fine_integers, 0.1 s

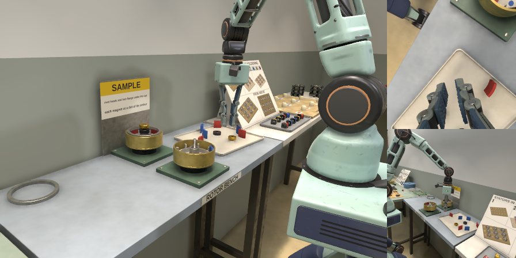R 367 -250 109, -1 1 -100, 78 62 0, 17. Base. Camera 61 640 358, 42 -86 -29, -89 -45 4
36692,-24976,10926,-13610,-28225,-72,1664,0,0,0

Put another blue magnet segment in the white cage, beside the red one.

37513,-31347,10420,-13428,-28436,3,1664,-6,-12,0
